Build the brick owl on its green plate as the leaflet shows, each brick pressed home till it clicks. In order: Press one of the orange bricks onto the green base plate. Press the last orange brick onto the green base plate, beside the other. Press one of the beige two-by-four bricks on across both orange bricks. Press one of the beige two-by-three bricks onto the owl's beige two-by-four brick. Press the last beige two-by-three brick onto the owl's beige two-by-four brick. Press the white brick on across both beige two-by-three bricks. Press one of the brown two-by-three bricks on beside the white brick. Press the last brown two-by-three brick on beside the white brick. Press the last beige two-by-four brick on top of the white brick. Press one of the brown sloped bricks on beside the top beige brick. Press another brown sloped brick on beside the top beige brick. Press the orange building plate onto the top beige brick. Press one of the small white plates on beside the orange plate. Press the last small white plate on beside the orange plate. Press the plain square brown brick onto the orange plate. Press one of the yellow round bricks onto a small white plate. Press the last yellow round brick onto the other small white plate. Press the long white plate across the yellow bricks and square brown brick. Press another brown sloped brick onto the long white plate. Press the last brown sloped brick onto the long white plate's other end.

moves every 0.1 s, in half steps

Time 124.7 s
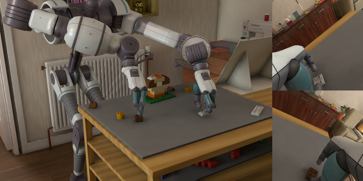C519 R499623553500600500517500401023t521528653i522588655m509554593e385529576 L566631565500600500467500595021t524471633i525413635m509446593e571589704

L500518500
L500512500
L498508499
hold
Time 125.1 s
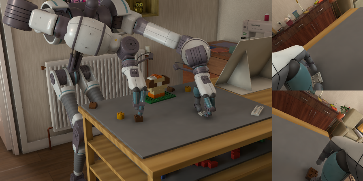C519 R499623553500600500517500401023t521528653i522588655m509554593e385529576 L566634565500600500467500595021t524471633i525413635m509446593e571590704

hold
L500500500
hold
Lt500499500i500502500
L500502500t500495500i500505500
L500504503t500492500i501508500
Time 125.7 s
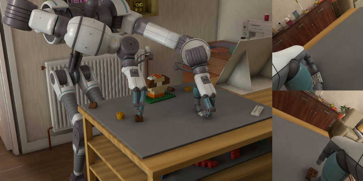C519 R499623553500600500517500401023t521528653i522588655m509554593e385529576 L566634565500600500467500595017t524468633i525416635m509446593e571591704

Lt500491500i501505500
Li501505500
L500500500t500502499i500503499
L500496500t501497497i501509496m500500497
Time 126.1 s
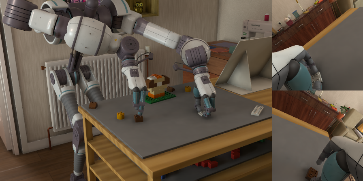C519 R499623554500600500517500401023t521528653i522588655m509554593e385529576 L566634565500600500467500595012t524465634i526419636m509446593e571591705

L500482500t501491495i502513493m500501496
L496462505500498500500t501487495i502513494
L482440530500496500500t501485494i503515494m500500496e519476521
L463428561500492500500t501484494m500500496e528474541
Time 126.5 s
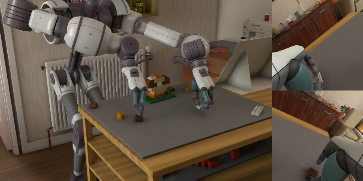C519 R499624553500600500517500401023t521528653i522588655m509554593e385529576 L564627567500600500466500594013t524466634i526421635m509446588e572588706

L448430587500488500500t501484493m500500496e532480557
L436440601502486501500m500500496e528488562
L434448607503484503500e525490559
L434450607503484503500t502484493m500500496e522488554
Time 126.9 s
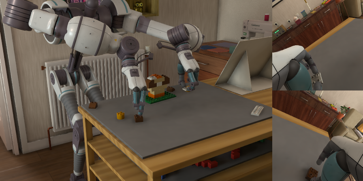C519 R499623554500600500517500401023t521528653i522588655m509554593e385529576 L550612590500600499456501590012t524466634i527421636m509446583e579585719

L432452608503484503500e519488548
R500500500 L431450607503484503500m500499497e516484540
L432452608503484503500e514484536
L434458607503484503500e511486530
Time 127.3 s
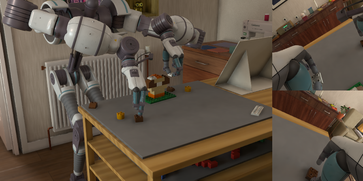C519 R499623554500600500517500401023t521528653i522588655m509554593e385529576 L538603610499600498447502585013t524466634i527421636m509445580e582582729

L441482595503488503500m500499499e506494527
L453508576504492501500
L473528543504496501500
L490532515
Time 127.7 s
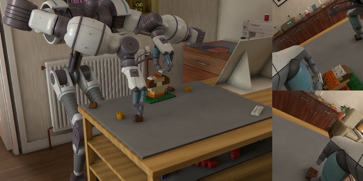C519 R499623554500600500517500401023t521528653i522588655m509554593e385529576 L528604626499600498441501581013t524466634i527421636m509444579e583583735

L499522502
L500512500
hold
hold
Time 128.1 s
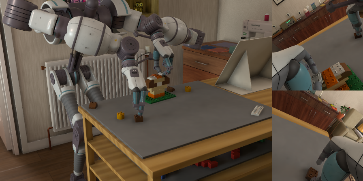C519 R499623554500600500517500401023t521528653i522588655m509554593e385529576 L528606626499600499441500581013t524466634i527421636m509444579e583585735

hold
hold
R500502500 L500500497500496500500
R498504499 L498502496500492500500
R498504499500502500500 L498502496499492502500
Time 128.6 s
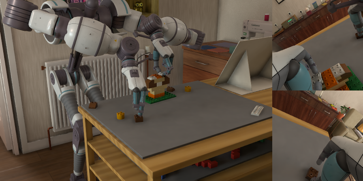C519 R499624553500600500516500401023t521528653i522588655m509554593e385529576 L528606625498600499438500579013t524466634i527421636m509444579e583585734

R498506499 L497504497499494502500
L498504499500496500500
R499506502 L500506500
L501506498
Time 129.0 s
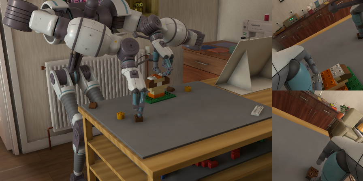C519 R498625554500600500516500401023t521528653i522588655m509554593e385530575 L528607625498600498436500577013t524466634i527421636m509444579e582586733

R500506500 L500508500
R500500500 L500510500
L500514500
R500500500 L500520500t503484493
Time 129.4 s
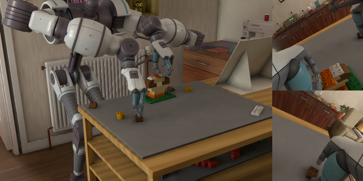C519 R498625554500600500516500401023t521528653i522588655m509554593e385530575 L528608625498600498436500577013t524466634i527421636m509444579e582586733

R501508498 L500524500
R501516498 L500520500
R501522498e506502500
R501522498 L500510500
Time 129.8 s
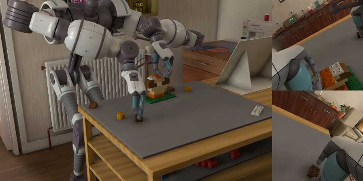C519 R498628554500600500516500401023t521528653i522588655m509554593e386531575 L528609625498600498436501577013t524466633i527420636m509444579e582587734

R501516498 L500504500e503494500
R501508498 L500502500
hold
R500500500
hold
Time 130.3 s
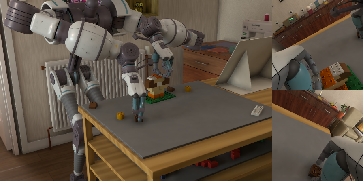C519 R498630554500600500516500401023t521528653i522588655m509554593e386532575 L528609625498600498437500577013t525466634i527421636m509444579e582586734

Rt500502500i500499500 Lt502488495i501511495
R500502500t500505500i500495500 L500502500t501496499i500504499
R500504500t501508500i501492500 L500500500t500501500i500499500
Rt500507500
Rt501506499i501494499m500500499 L500500500t500502500
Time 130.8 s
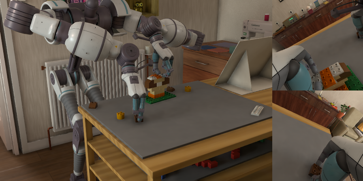C519 R498630554500600500516500401015t522533653i523583655m509554593e386532575 L528608625498600498437500577014t525467634i527420636m509444579e582586733

Rt501514496i502487496m500500496 L500496500i500498500
R500496500t502523493i503478493 L500488500t500503500i500496500
R502480501t502523493i503477493m500500496 L503478503t500506500i499492500m500501504
R504464511t502524493i503477492m500500496 L510472506t500504500m500500507
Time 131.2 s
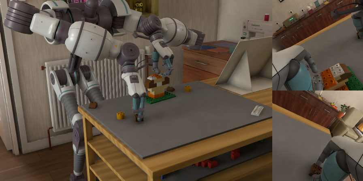C519 R498629554500600500516500401012t521535653i523581654m509554589e386531575 L528606625498600498437500577020t525470634i527416636m509444580e583585733

R514448544500494500500m500500496e503470505 L541480523500506500500i499496500m500500507
R527440579500488500500m500500496e512460508 L572496542500514500500i499499499m500500508
R537436604500480500500t503524493i504477493m500500496e523460510 L596518557498518499500m500501506
R542440613499476502500e529464509 L603538561500520500500m500501506
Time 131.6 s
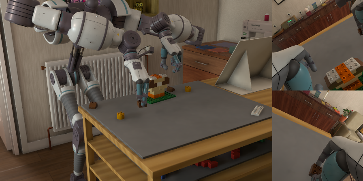C519 R503617567501600500524500403012t521535653i523581654m509554584e388524577 L541605632499600499443500582024t525473634i525412635m509445589e586581750

R539444614499474502500m500500496e531462511 L600552555501522498500t500499499
R539444611502474501500e536462513 L590564549501522498500
R540444612502474501500e542460515 L565570538498516499500
R541444615502474501500m500501498e544458517 L543570527498512499500
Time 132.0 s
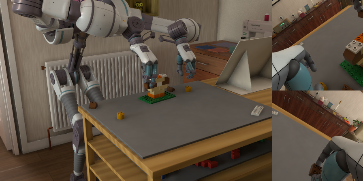C519 R512605591500600499541499409012t521536653i524581655m509554580e395516579 L559618642500600500456500590022t524472633i525412635m509446593e585579775

R539446616502474501500e545460518 L521556513
R539450611503476500500e548462521 L507538504
R534476598501480498500 L500518500
R528502580500488500500 L500506500500500500500
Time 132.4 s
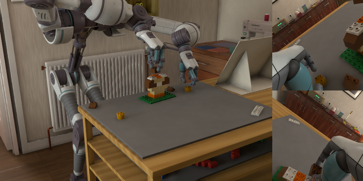C519 R519596612500600499555499416012t521536653i524581655m509555579e406509583 L562626644500600500459500591022t524472633i525412635m509446593e584580779

R517524547502494501500
R510528516
R500522500
R497512497
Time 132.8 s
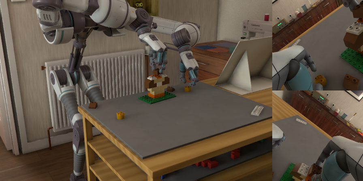C519 R522600621500600499558500419012t521536653i524581655m509555579e412511584 L562626644500600500459500591022t524472633i525412635m509446593e584580779

Rt504523493m500501500
hold
hold
hold
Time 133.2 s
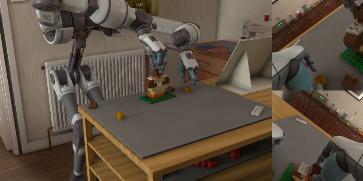C519 R522601620500600500558500419013t521535653i524581655m509556579e411512583 L562626644500600500459500591022t524472633i525412635m509446593e584580779

hold
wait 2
R500498500
hold
hold
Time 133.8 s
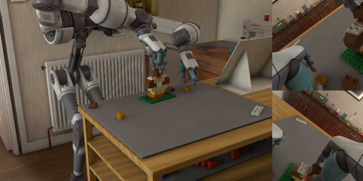C519 R522600620500600500558500419013t522535653i524581655m509556579e411512583 L562626644500600500459500591022t524472633i525412635m509446593e584580779

hold
L500502500
R500502500500502500500 L501504498
R499504502 L501506498
R499506502500502500500e503494503 L503506500
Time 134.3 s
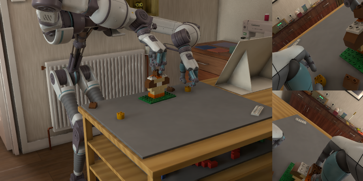C519 R521601620500600500557500418013t522535653i524581655m509556579e412512583 L562627644500600500459500591022t524472633i525412635m509446593e584580779

R500506500500502500500 L502506501
R500504500 L500504500
R498506499 L501504498
R498508499 L501504498
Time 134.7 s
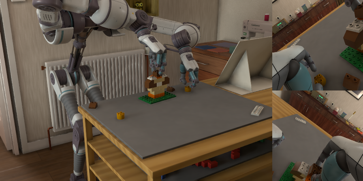C519 R521602620500600500557500418013t522535653i524581655m509556579e412511584 L562628644500600500459500591022t524472633i525412635m509446593e584581779

R500512500
R500512500 L500502500
R500518500 L500506500
R500522500 L501512498
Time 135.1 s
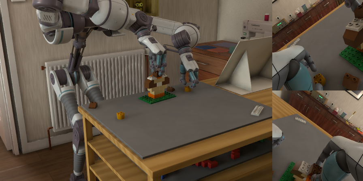C519 R521603620501600499557499418013t521536653i524581654m509556579e412513583 L562629644500600500459500591022t524472633i525412635m509446593e584581779

Rt504523493 L501520498
Rt502523493 L501524498
R500510500 L501522498
R500504500 L501516498
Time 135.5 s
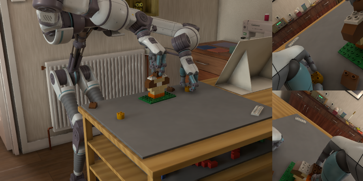C519 R521603621501600499557499418013t521536653i524581655m509556579e413513583 L562633644500600500459500591022t524472633i525412635m509446593e583582779

R500504500 L501510498
hold
R500504500 L500500500
hold
Rt502518495i502482495 Lt500499500i500501500
R500502500t501506499i501494499 L500500500t499495500i500505500
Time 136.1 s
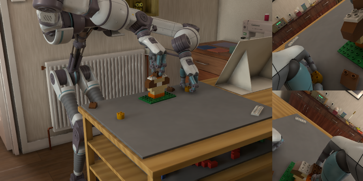C519 R521603620500600499557499418013t521536653i523581655m509556579e413513583 L562634644500600500459500591022t524472633i525412635m509446593e583583780

R500500500t500499500i500501500 L499502502t500492500i501508500
Lt500494500i500504500
R498500499t500499500 Lt500498499i500502499m500500499
R498496499i500501500 Lt501494497i501506497m500500496
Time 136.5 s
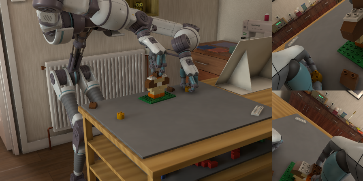C519 R521603620500600500557500418016t521533653i523583655m509556579e412513583 L562634644500600500459500591014t524466633i526417635m509446592e583583780

R500490500t500498500i500502500 Lt501489496i502512495
R500476500t500496500i499504500e495480506 Lt501488496i502512495m500500496
R497464495 L500494500t501487496i502513495m500500496
R476466466m500499506 L500478500i502513495m500500496
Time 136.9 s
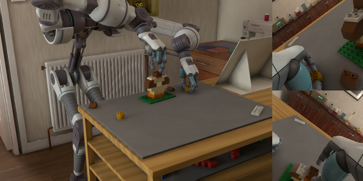C519 R521598619500600499557500418022t521530653i522587655m509556579e411510584 L562633644500600500459500591012t524464632i526418634m509446587e583583780

R451478431500498500500m500498509e414502483 L498458499m500500496
R432502404500496500500t501499500m500498509e389516478 L491424495500496500500m500500496
R425526395500494500500m500500507e381532479 L481394489500490500500i502514494m500500496e512472471
R423544393502494501500m500500506e381544481 L454388473498484499500e515480434
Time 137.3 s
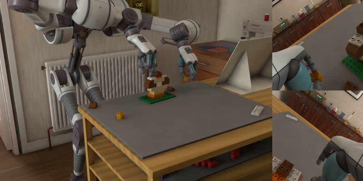C519 R507599600500600499559500420022t521529653i522588655m509554589e390513580 L560616642500600499454501589012t524464632i526418635m509445582e584579777

R426544393500494500500t500499500m500500503e381544487 L425402459500482497500m500499497
R427542392500494500500m500500502e386546494 L401428446501482498500
R427544392501496498500e394544500 L389450438501482498500
R427546395501496498500m500500501e403542505 L392474441501484498500
